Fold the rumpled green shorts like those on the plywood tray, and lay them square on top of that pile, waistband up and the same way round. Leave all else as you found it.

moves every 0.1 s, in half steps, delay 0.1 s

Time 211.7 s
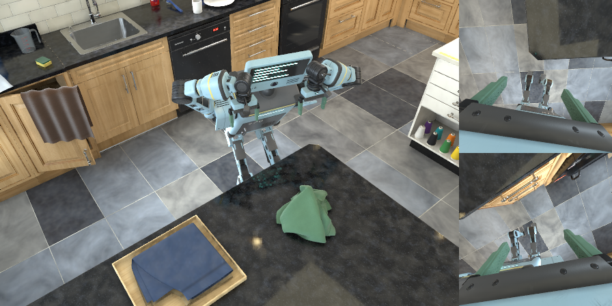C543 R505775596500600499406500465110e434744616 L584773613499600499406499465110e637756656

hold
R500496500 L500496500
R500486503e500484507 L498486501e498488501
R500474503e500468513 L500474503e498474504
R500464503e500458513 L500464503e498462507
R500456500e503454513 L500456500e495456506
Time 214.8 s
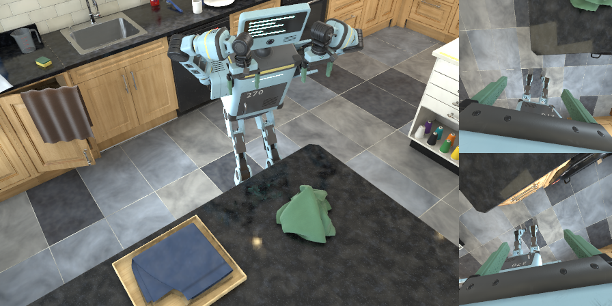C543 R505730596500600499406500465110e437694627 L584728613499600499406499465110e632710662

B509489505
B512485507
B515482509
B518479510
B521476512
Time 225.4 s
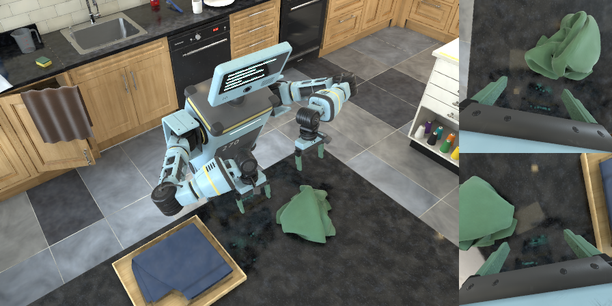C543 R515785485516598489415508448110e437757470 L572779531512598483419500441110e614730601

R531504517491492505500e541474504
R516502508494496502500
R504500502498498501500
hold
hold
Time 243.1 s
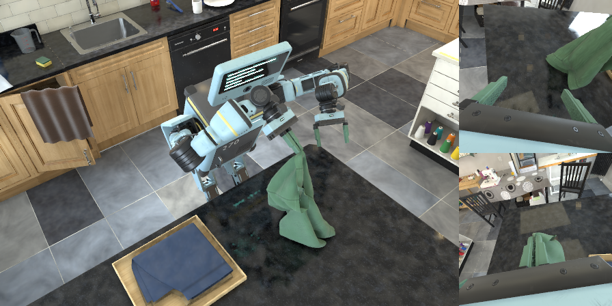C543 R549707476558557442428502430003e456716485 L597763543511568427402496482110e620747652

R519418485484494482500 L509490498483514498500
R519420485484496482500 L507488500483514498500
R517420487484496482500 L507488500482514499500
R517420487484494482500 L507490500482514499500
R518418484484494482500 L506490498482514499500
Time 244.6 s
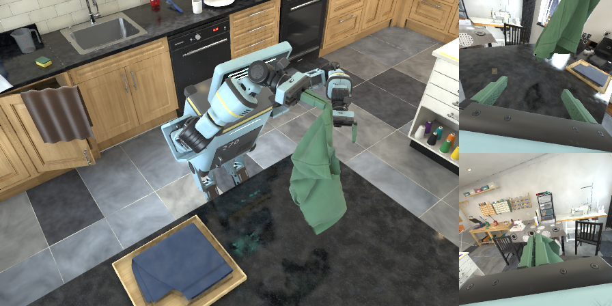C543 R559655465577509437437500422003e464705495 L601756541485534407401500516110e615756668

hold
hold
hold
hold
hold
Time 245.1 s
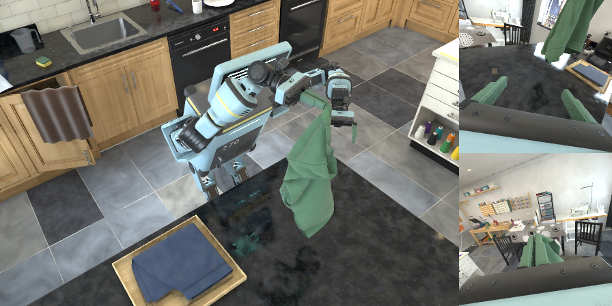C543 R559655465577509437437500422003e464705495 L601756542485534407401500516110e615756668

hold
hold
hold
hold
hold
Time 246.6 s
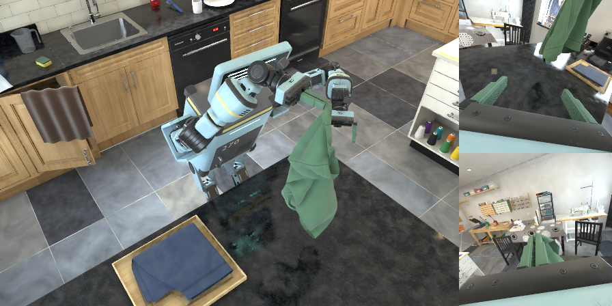C543 R559655465577509437437500422003e464705495 L601756541485535407401500516110e615756668

hold
hold
hold
hold
hold
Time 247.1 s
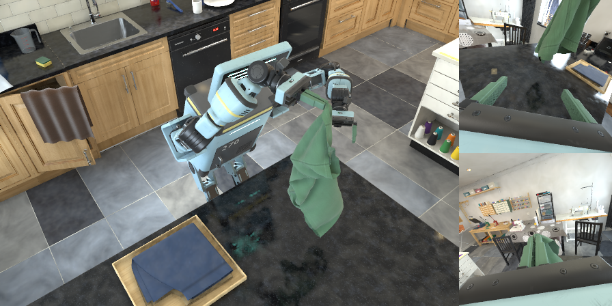C543 R559655465577509437437500422003e464705495 L601756541485535407401500516110e615756668

hold
hold
hold
hold
hold
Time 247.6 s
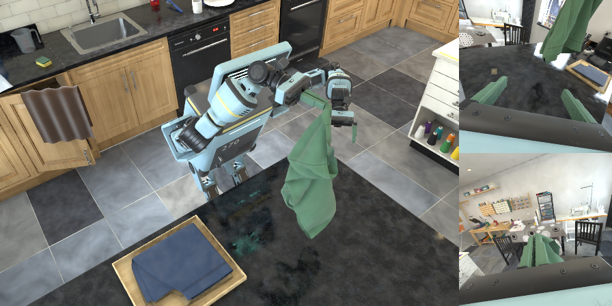C543 R559655465577509437437500422003e464705495 L601756541485535407401500516110e615756668

hold
hold
hold
hold
hold
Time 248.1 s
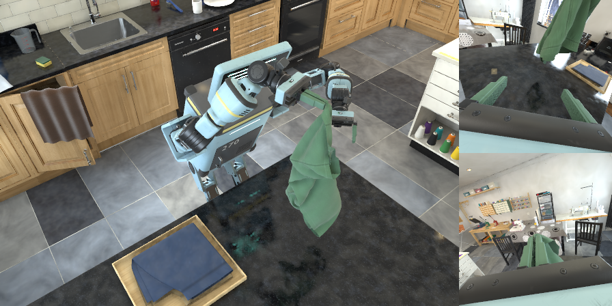C543 R559655465577509437437500422003e464705495 L601756541485535407401500516110e615756668

hold
hold
hold
hold
hold
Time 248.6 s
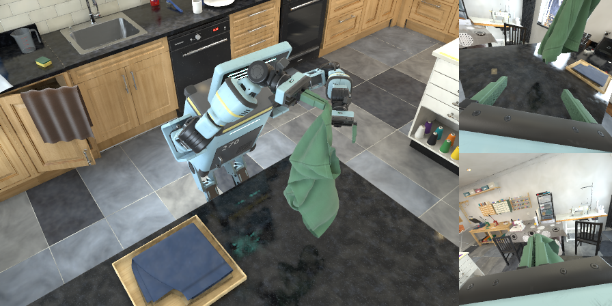C543 R559655465577509437437500422003e464705495 L601756541485535407401500516110e615756668

hold
hold
hold
hold
hold
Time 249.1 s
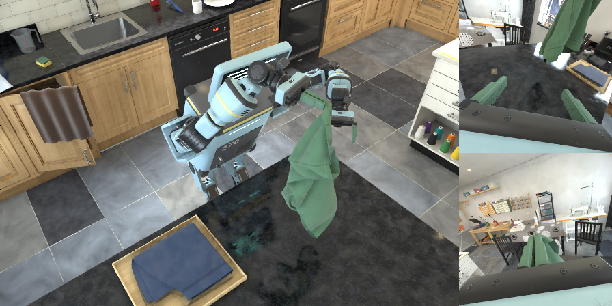C543 R559655465577509437437500422003e464705495 L601756541485535407401500516110e615756668

hold
hold
hold
hold
hold
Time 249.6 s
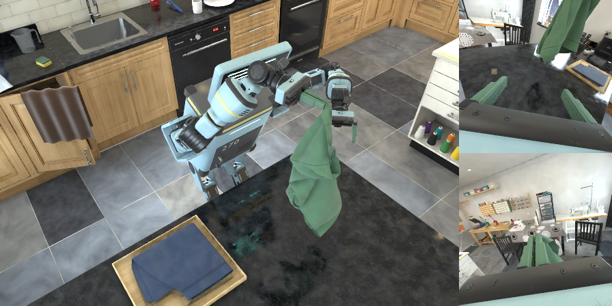C543 R559655465577509437437500422003e464705495 L601756541485535407401500516110e615756668

hold
hold
hold
hold
hold
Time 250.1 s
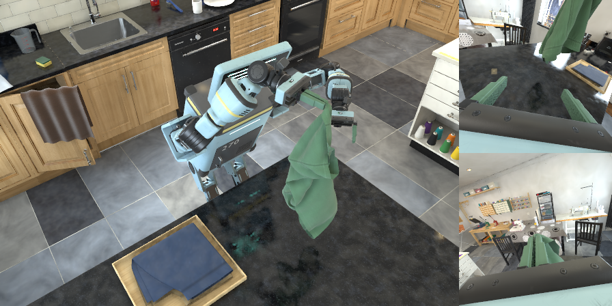C543 R559655465577509437437500422003e464705495 L601756541485535407401500516110e615756668

R500498503502496499500 L500500497498502501500
R499496506503494498500 L501500494497504502500
R498496507506492498500 L501502492496506501500
R497496510508488497500 L503502490496506501500
R497494512508486497500 L503502490497508502500
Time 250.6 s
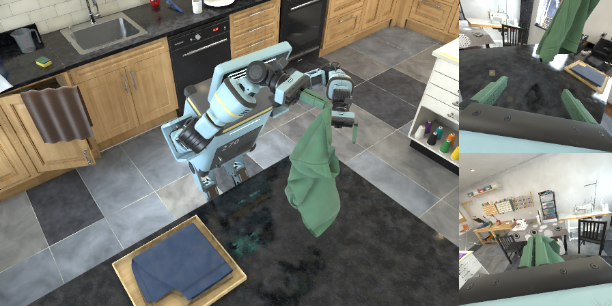C543 R559654467580510441441503420003e463705495 L601757540482532407402500519110e615756667

R498494514509486495500 L501500489497508502500
R498494514510486497500 L502502486496508501500
R497496512510486497500 L502502486494508502500
R497496512510486497500 L503502488494508502500
R497494512509484495500 L503502488494510502500
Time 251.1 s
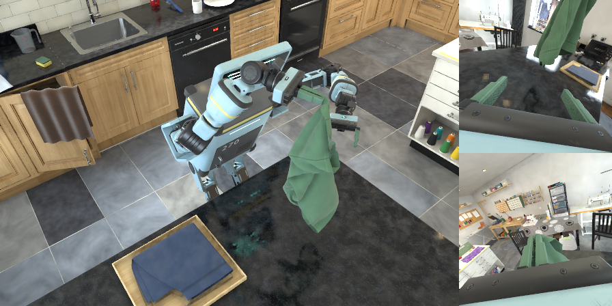C543 R558653470587512452450512414003e463706494 L602757537475529407403499525110e617757664

R497494512509484495500 L503502488494508502500
R497494512510486497500 L503502488494508502500
R497494515510486497500 L504500489496508501500
R497492515509486495500 L504500489496508501500
R497494512509486495500 L503500488495508504500
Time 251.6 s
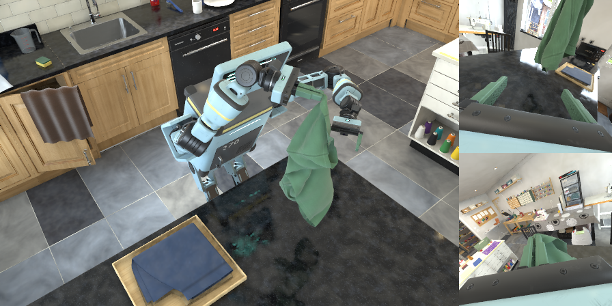C543 R558652474593514467464522409003e462707493 L603758533467523409406499534110e618758660

R497494512510486497500 L503502488495508504500
R497494512512486496500 L501502489496510501500e506498485
R495494514512484496500 L503502488496510501500
R495494514510484497500 L503500488494508502500
R495494514509486495500 L503504488494508502500
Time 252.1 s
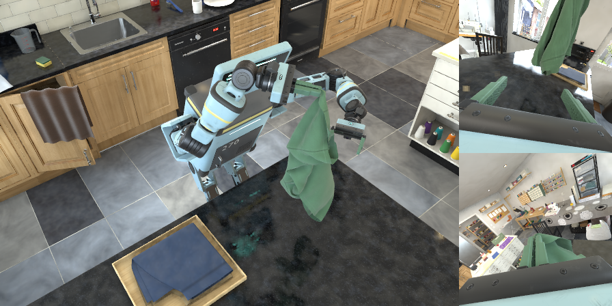C543 R557650477597514481477532408003e463708492 L604758530459519411409499542110e620759655

R497494515509486495500 L503504488496508501500
R495492514510486497500 L503502488497508502500
R495492514510486497500 L501500489495508504500
R497494515510486497500 L504502489494508502500e505522481
R497494512512486496500 L503502488496508501500
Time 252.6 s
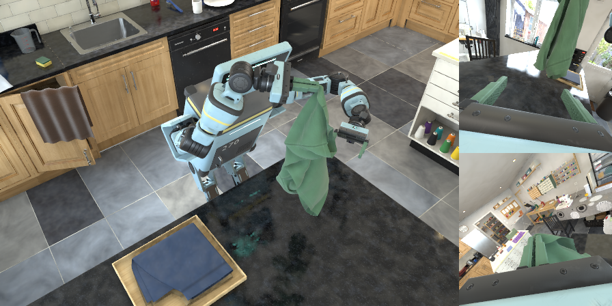C543 R555649481599512495490540409003e464709492 L604759527452513414413499549110e622762650

R497492512511486494500 L504504489496508501500
R494492512509486495500 L503500490494508502500
R494494512508488497500 L503502490497508502500e503518480
R496494511508490497500 L503500490497506502500e502518483
R498496507506492498500 L501500494e501512489
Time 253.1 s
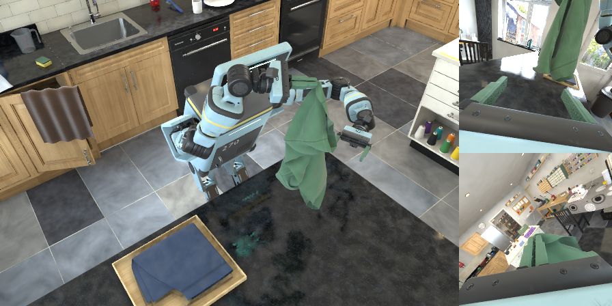C543 R555648484599509506501548412003e465710492 L605759524446510417416500555110e623765646

L500502497e501508494
R500496503
hold
hold
hold
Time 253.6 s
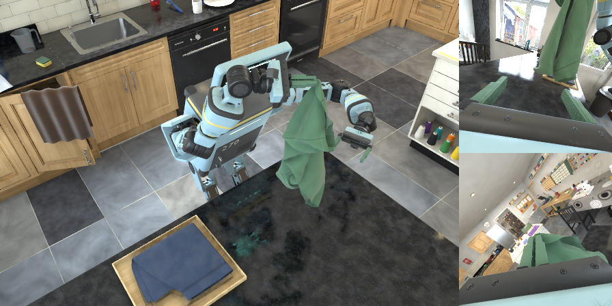C543 R554647484599509510504550413003e466710492 L605760523444509417417500556110e623767644

hold
hold
hold
hold
hold
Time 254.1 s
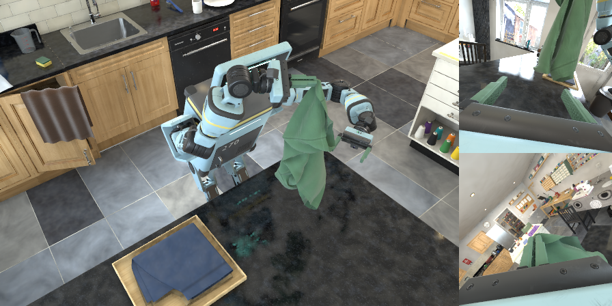C543 R554647484599509510504550413003e466710492 L605760523444509417417500556110e623767644

hold
hold
hold
hold
hold
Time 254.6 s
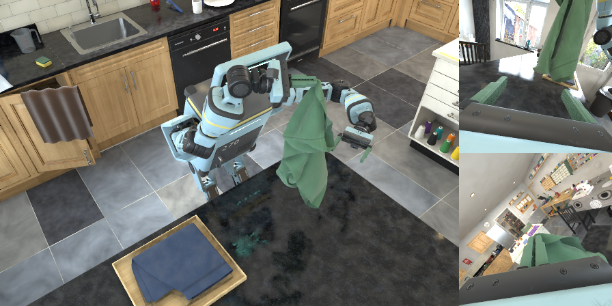C543 R554647484599509510504550413003e466710492 L605760523444509417417500556110e623767644

hold
hold
hold
hold
hold
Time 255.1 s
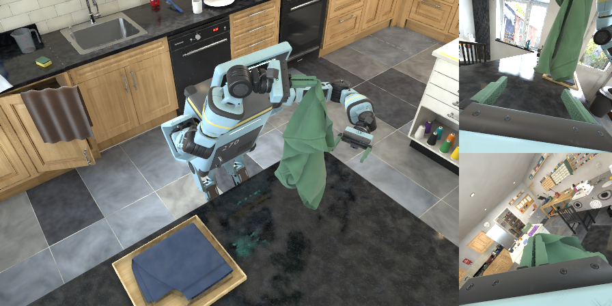C543 R554647484599509510504550413003e466710492 L605760523444509417417500556110e623767644

hold
hold
hold
hold
hold
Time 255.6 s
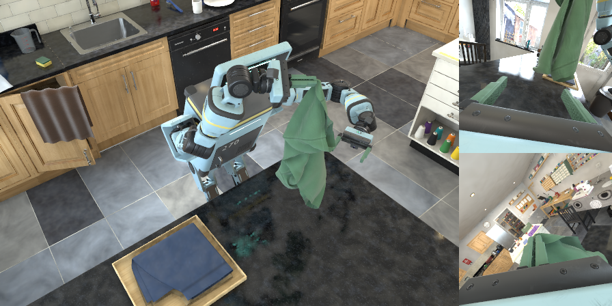C543 R554647484599509510504550413003e466710492 L605760523444509417417500556110e623767644

hold
hold
hold
hold
hold
hold
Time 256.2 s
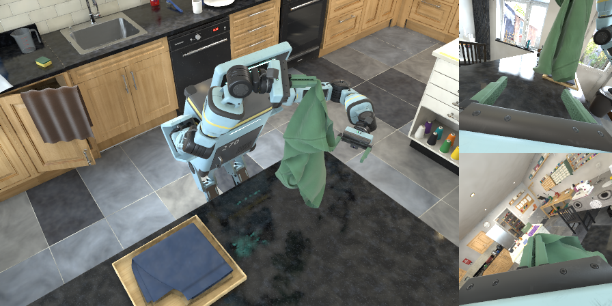C543 R554647484599509510504550413003e466710492 L605760523444509417417500556110e623767644

hold
hold
hold
hold
hold
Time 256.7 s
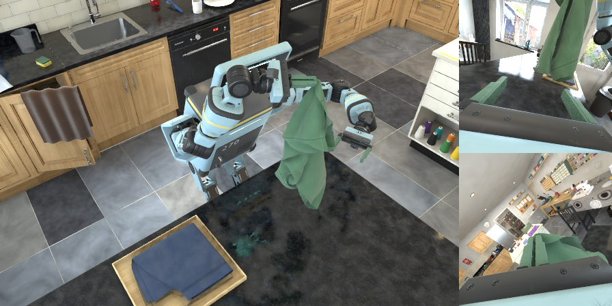C543 R554647484599509510504550413003e466710492 L605760523444509417417500556110e623767644

hold
hold
hold
hold
R498492504 L498492501499502498500e498512497
R493472510e496476508 L497472502e494524489
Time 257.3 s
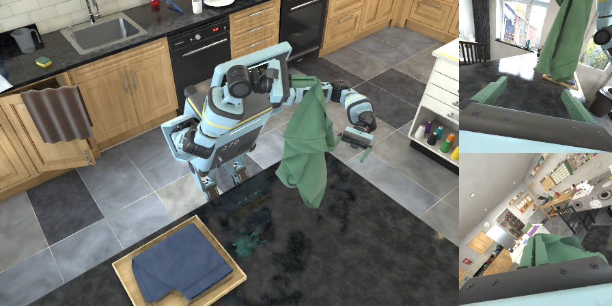C543 R554647484599509510504550413003e466710492 L605760523444509417417500556110e623768644

R490450513498500497500e493454518 L497452502498500497500e487526483
R490438513e492440529 L498440504e482524476
R493442508e494440532 L498444504499500498500e478518471
R498452504e496446531 L500452500e474512470
R502462499e495452529 L502460499e470506470
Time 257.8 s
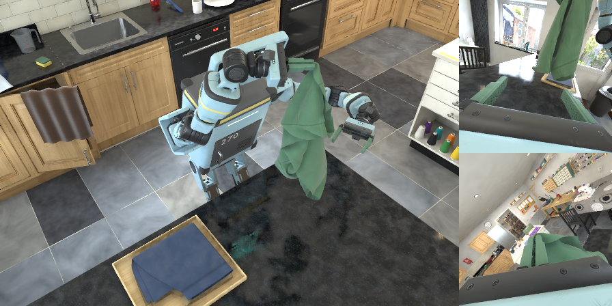C543 R552633488599508510505548413003e464695500 L604746524444508418417502556110e618773637

R507472492e497454532 L502470496e464508467
R512490483503500500500e500464530 L504488495501500502500e458514465
R516510478504500502500 L505510494504498502500e464524470
R512516483 L504516495e482520483
hold
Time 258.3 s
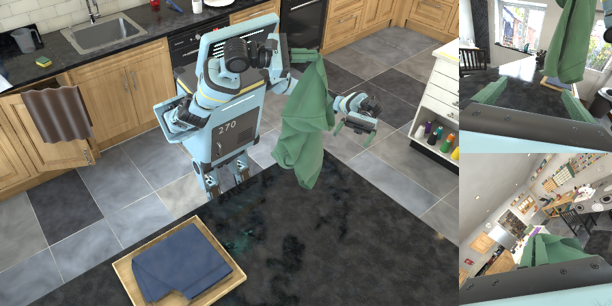C543 R553628486599508510505549413003e464687506 L605740524444508417417501556110e610776630

hold
hold
hold
hold
hold
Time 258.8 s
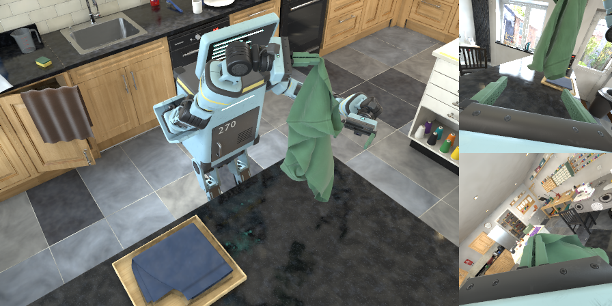C543 R554630485599509510504550413003e464688505 L605742523444509417417500556110e609777630

R502494499500500497500 L494500502498498501500
R500488500 L489500506497494502500
R502486499501502494500 L486502511495490504500
R504484495501504492500 L483502513494488502500
R505484491501504492500 L479506511494488502500
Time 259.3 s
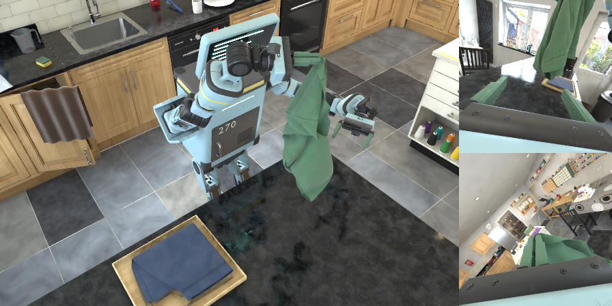C543 R555628484599506509505550414003e465687506 L603743525449506414414500551110e608780635

R505482491501504492500 L477506510494486502500
R504482492501504492500 L479506509492484503500
R505482494498504491500 L478504507492484503500
R505484494498504491500 L477506503492486503500
R505486494501504492500 L479506499492486503500
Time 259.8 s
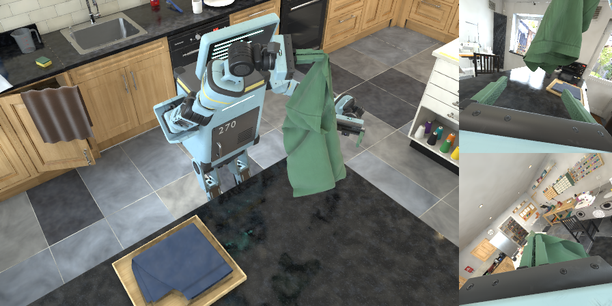C543 R557624481600499505505549413003e466686508 L597744527461499408408501539110e606784644

R504486492501504492500 L480506493492486503500
R504486492500504493500 L478504491491486502500
R504486495500502493500 L478504491493486500500
R504488495501502492500e513500507 L478506491491486502500e497500510
R505488494501504492500e515504506 L478504491490486500500e492510503
